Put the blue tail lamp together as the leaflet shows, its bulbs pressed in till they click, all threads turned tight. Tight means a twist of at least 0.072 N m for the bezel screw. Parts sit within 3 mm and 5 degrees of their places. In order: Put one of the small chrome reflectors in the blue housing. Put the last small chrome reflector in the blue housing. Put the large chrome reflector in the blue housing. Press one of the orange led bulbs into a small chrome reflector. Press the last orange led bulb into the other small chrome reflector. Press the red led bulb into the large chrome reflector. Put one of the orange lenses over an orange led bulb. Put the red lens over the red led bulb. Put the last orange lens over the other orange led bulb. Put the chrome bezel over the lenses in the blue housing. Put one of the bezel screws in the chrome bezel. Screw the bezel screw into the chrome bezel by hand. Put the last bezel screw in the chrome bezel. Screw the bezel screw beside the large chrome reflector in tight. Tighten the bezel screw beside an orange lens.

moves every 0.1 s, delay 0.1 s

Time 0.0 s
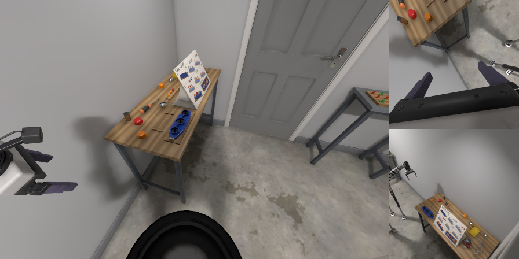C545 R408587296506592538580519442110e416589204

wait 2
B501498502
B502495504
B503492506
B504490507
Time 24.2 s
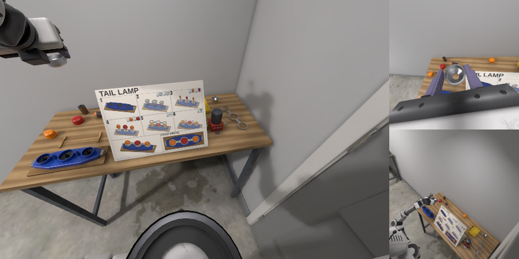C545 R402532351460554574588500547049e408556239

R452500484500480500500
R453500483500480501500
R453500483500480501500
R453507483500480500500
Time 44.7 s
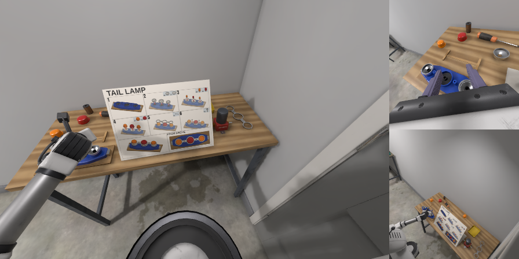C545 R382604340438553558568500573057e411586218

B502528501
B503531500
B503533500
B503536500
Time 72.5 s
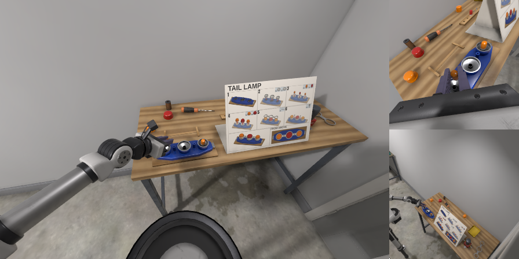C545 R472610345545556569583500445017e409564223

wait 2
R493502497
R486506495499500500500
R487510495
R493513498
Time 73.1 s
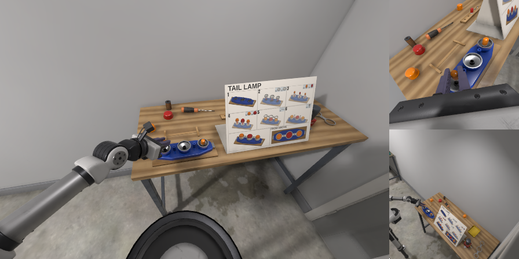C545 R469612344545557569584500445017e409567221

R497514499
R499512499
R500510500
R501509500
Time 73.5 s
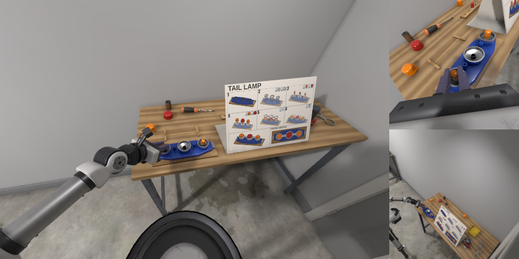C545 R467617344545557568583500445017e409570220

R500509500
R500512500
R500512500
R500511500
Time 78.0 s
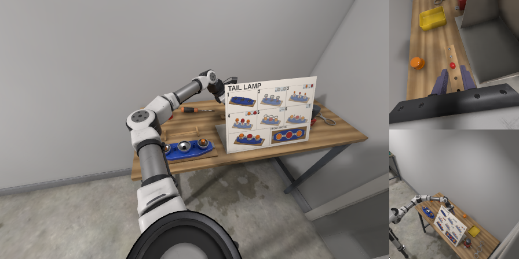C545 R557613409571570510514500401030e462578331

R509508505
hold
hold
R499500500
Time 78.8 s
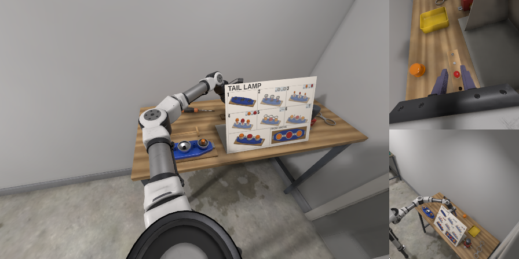C545 R563616412571569511515500401030e467579333

R505518501
R503516500
R501514500
R500510500
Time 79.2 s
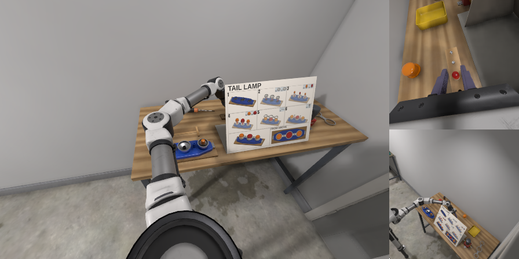C545 R565623412571569511515500401030e469583333

R500506500
hold
hold
R500500500500500501478
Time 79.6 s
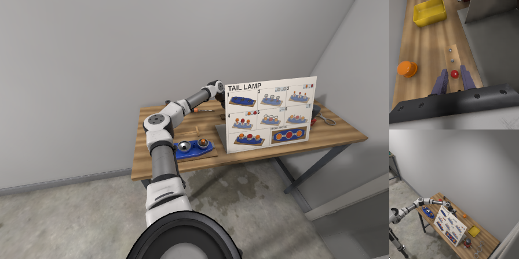C545 R565626412571569511515500401030e469584333

hold
hold
hold
hold
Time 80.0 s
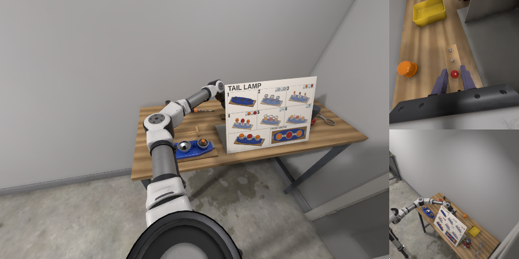C545 R565626412571570511515500401028e469584333

hold
hold
hold
R500489500
R497479499
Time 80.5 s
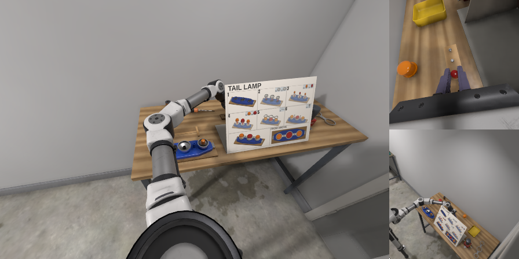C545 R565626412571570511515500401017e469584333

R483478495
R466485490
R454493486
R451499484499499499500
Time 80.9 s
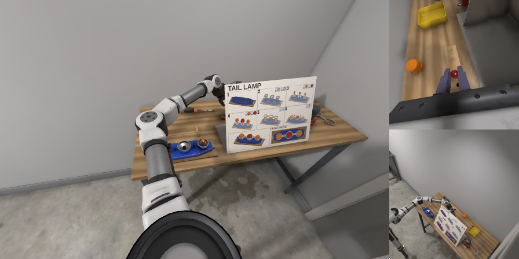C545 R558618410570570511515501401017e462580331

R451501482499494499500
R451501480500489500500e450492468
R453498475500488500500e451487463
R456496471499488500500
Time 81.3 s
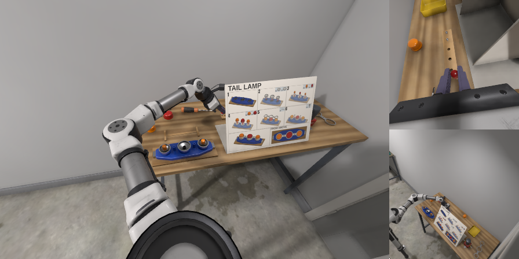C545 R537618402570570518524501403017e442579320

R460494467499487500500
R463492464500487500500
R465491461500487500500
R467491460500487500500
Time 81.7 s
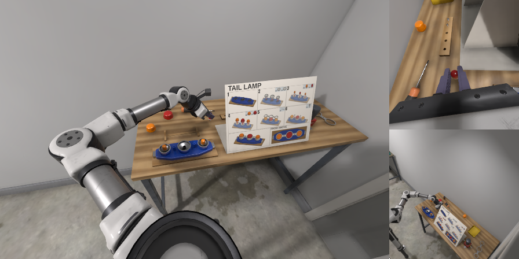C545 R519615389565570531542500409017e424572301

R470491458499488500500
R472491457499488500500
R473491456500487500500
R475491455500487500500
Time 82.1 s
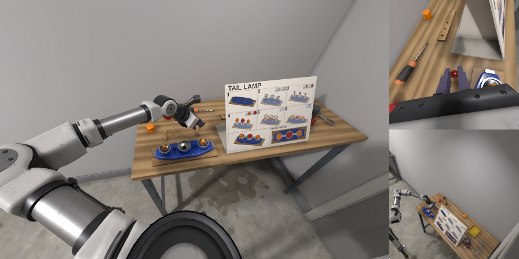C545 R506611371558570542559500419017e413560279

R477493457499488500500
R479495461499490500500e496488447
R484500471500493500500e495506460
R490503482500496500500e495511475
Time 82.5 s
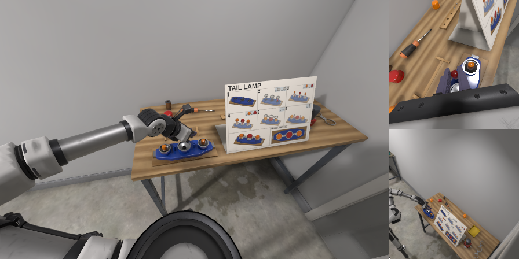C545 R496609353549570552572500431017e410549255

R496504493e497506490
hold
R500500500
hold
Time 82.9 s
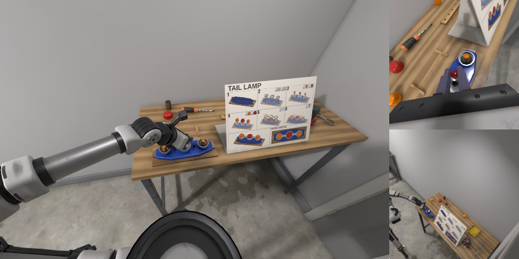C545 R493610348547570553575500433017e409552248

R499500500
R493503500
R487507499
R488511498
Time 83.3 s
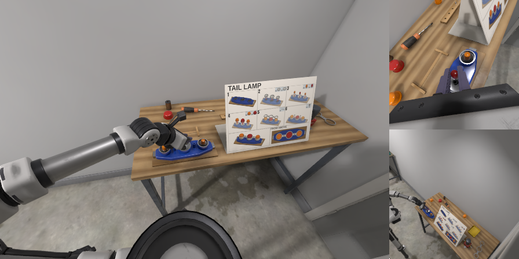C545 R491611348547570553575500433017e408553247

R493513498
R498513499
R500511500
R500510500
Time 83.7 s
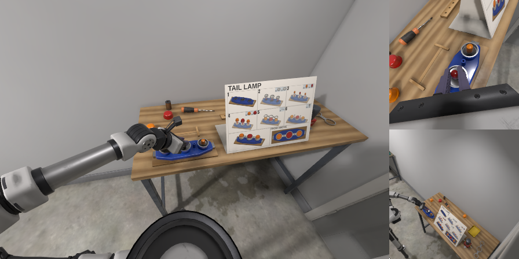C545 R489616347547570553575500433017e407557245

R500510500
R500509500
R500511500
R500511500
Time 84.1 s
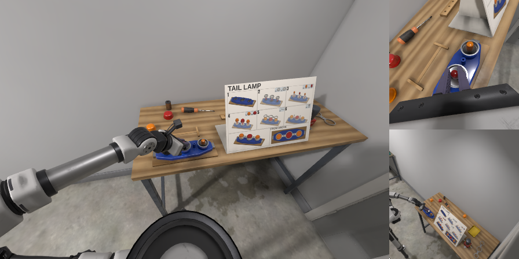C545 R489618348548569554575501433017e407558246

R500510500
R500507500
R500503500
R500500500
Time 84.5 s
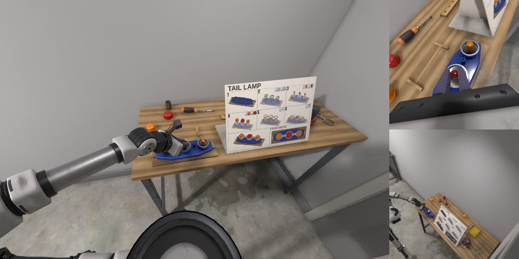C545 R489618347548569554575501433017e407558246

R500497500
hold
hold
R500500500
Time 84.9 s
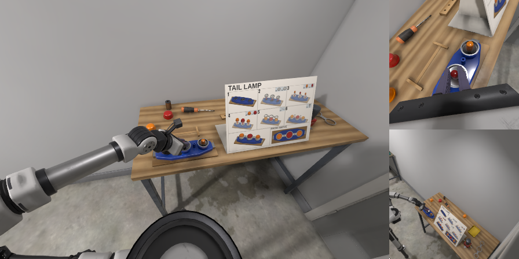C545 R489618347547570553575500433017e407558246

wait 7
R500500500500500500510
R500500500500500500509
hold
hold
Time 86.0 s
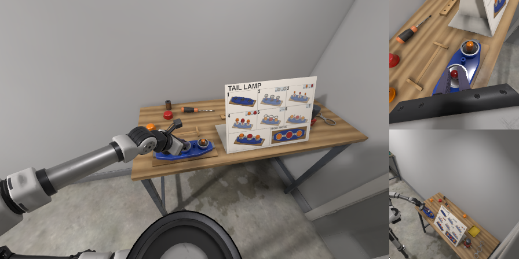C545 R489618347547570553575500433017e407558246

hold
hold
hold
R500492500
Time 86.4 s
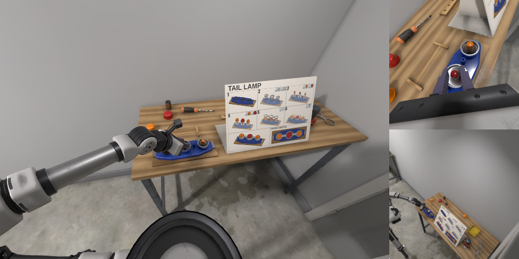C545 R489618347547570553575500433026e407558246

R500480500
R505476510
R514481527
R522491540
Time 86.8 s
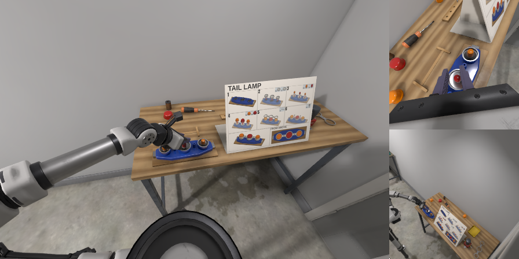C545 R490610350547570553575500433026e408555247

R526498546500500500534
R527501548501500499500
R527503548502500498500
R528504548503500498500
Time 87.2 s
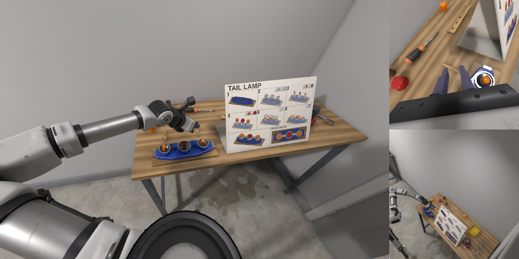C545 R501609370548570553574500433026e412552270

R529504548503500498500
R529504548504500498500
R529504548504500498500
R530503548503501497500
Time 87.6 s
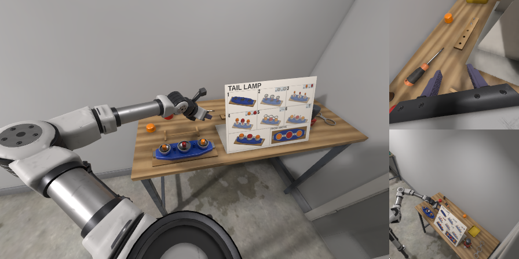C545 R512611387550566555574500433060e420556292

R530503547503501497500
R531503546503500498500
R532502546503500498500
R534502545504500498500
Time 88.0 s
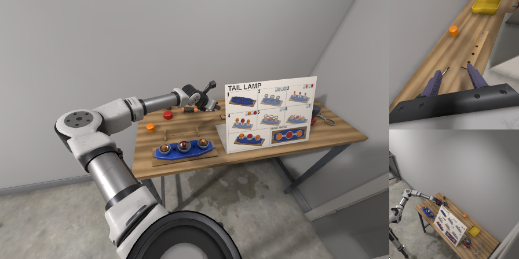C545 R528612409554562557573499432060e432562309

R536502543504500497500
R538501541503501497500
R540500539503501498500
R542501537504500498500
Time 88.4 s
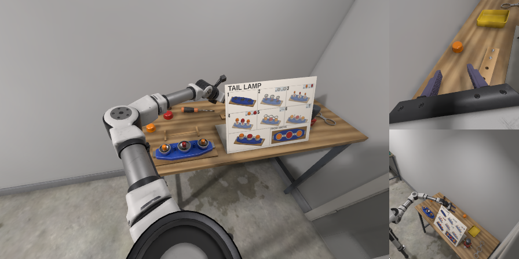C545 R543612427557557559572499431060e448570324

R544500535504500497500
R543502533503500498500
R540506531
R531509524
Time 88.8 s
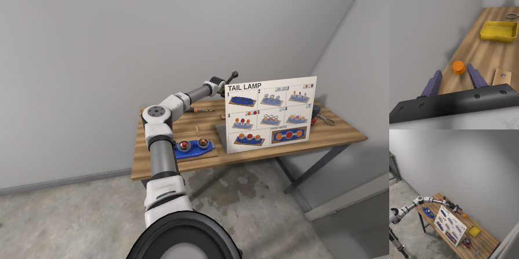C545 R562613441559553560572500430060e469576333

R519513515
R508511507
R502506503
hold
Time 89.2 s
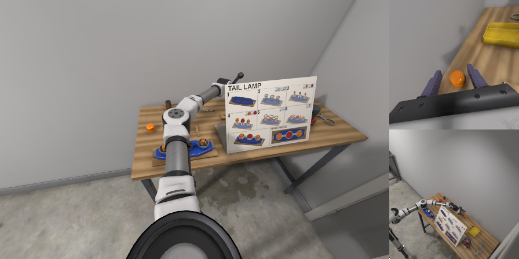C545 R569617447559553561572500430060e484581336

hold
R500501500
R502508502
R504516504
R504519504
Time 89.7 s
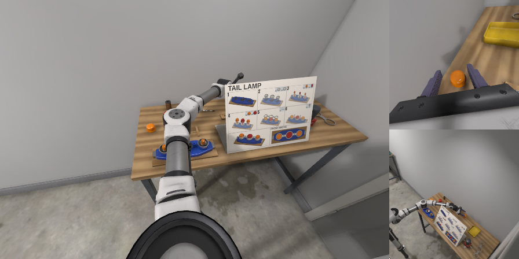C545 R569617447559553561572500431060e485582337

R502516503
R501514501
R500512500
R500508500
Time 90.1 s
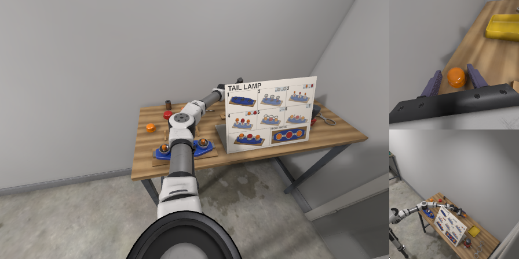C545 R571625449559553561572500431060e488587337

hold
hold
R500500500500500500476
R500500500
hold
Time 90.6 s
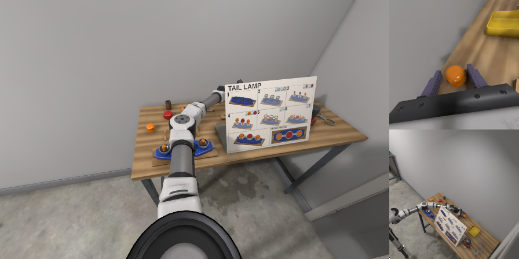C545 R571627449559553561572500431060e488588337

hold
hold
hold
hold
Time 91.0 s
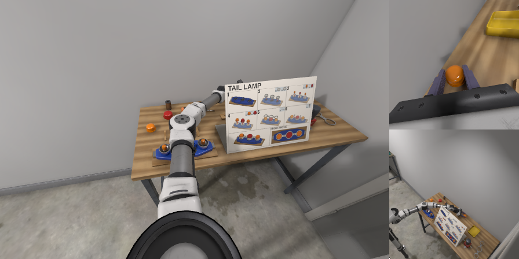C545 R571627448559553561572500431040e488588337

hold
R499489499
R496477498
R486467491
R476464483
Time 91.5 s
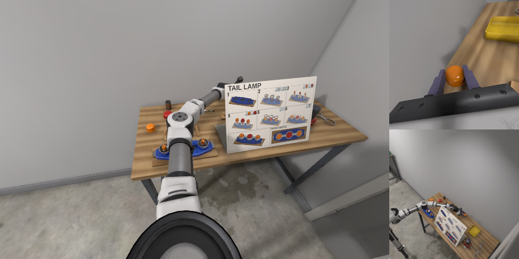C545 R569621448559553561572500431040e487585337

R467465476
R463468473
R462469472
R462468472e454474478
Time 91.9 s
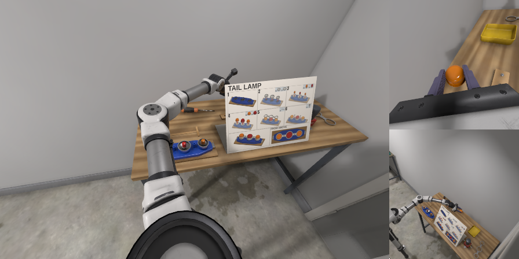C545 R555606438558553562572501431040e467574333

R462468473
R462468473
R463468473
R462468472
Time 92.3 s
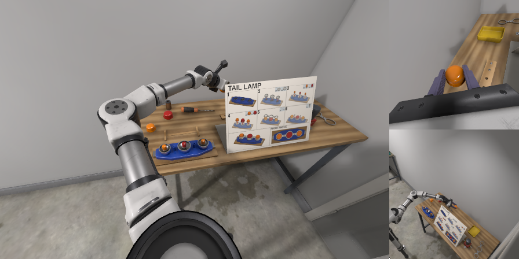C545 R539593426559553561572501431040e449563323

R462468472
R462468473
R463467473
R463467473
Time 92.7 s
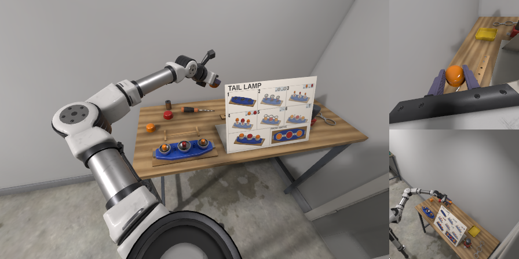C545 R525581416559553561572501431040e434558310

R462467473
R462467474
R462467474499500499500
R462467473
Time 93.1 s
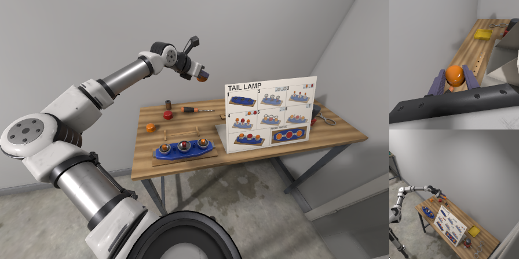C545 R507565403559553561572501431040e423555297

R462467473
R462467473
R462468473
R462468473
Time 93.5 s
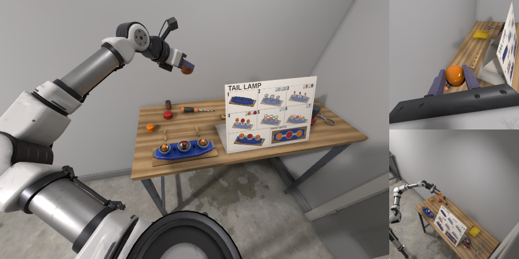C545 R491552392559553561572500431040e416554284

R462472473
R463478474
R470486480
R480493486
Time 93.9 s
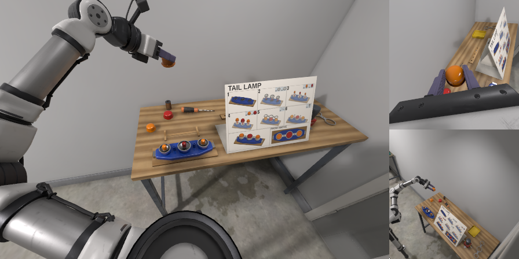C545 R477542382559553561572500431040e412554273

R490498493
hold
hold
hold
B500499500
